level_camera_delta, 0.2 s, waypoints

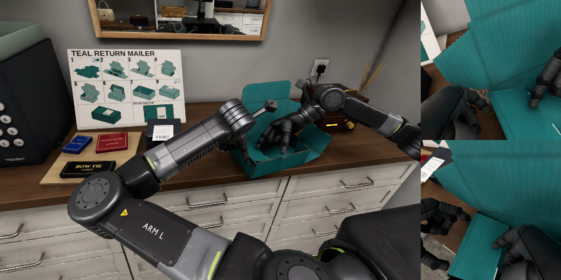R 210 399 537, -45 62 -65, -48 44 76, 64, tips 15 -7 125, 15 99 125, 7 44 75, -10 41 66, -22 39 59. L 118 418 528, 37 93 5, 34 -8 -94, 51, tips 15 -2 124, 15 -91 125, 6 -43 74, -10 -40 66, -21 -39 59. Base. Camera 485, 3 58 82, 100 -6 0

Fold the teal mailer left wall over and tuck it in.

R499502499500500500499t500500500i500496502m500500500r500500500l500500500 L501509501516497509499t500500500i499499500m499500501r500500500l500500500 B500500500
